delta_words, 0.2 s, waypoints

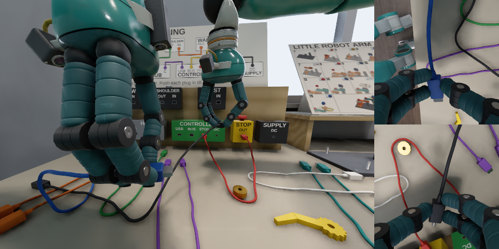R 82 39 293, 7 99 10, -84 0 54, 9, tips 0 -13 145, 12 13 146, -12 12 146. L -44 57 116, 11 99 -2, 15 0 99, 8, tips 0 12 144, 12 -13 146, -12 -13 146. Base. Head -9 9. Camera 169, 0 16 99, 100 0 0

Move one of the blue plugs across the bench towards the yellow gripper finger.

R right 0 close 9t500518492i500487494m500486494 L right 31 down 30 near 9 cw 8 close 8t500482491i500514494m500515493
